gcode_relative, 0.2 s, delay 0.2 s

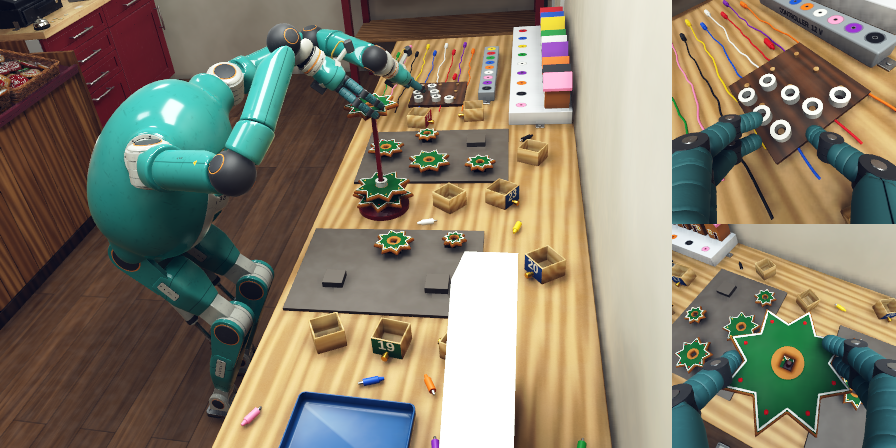R 598 -96 275, 65 26 -72, 44 -89 8, 79, tips 0 -49 145, 12 43 146, -12 52 146. L 607 458 74, 34 68 -65, 78 -59 -21, 40, tips 0 29 146, 12 -28 147, -12 -28 146. Base. Camera 920 -1399 866, -27 79 -56, 96 23 -14

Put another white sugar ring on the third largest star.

T1 G91 G1 X0.2 Y-0.2 Z-0.5 A0.0 B0.0 C0.0 S65.0
T1 M100 (thumb) 0.0 -3.0 0.0
T1 M100 (index) 0.0 3.2 0.0
T1 M100 (middle) 0.0 2.1 0.0
T2 G91 G1 X1.3 Y7.1 Z-2.5 A0.0 B0.0 C0.0 S40.0
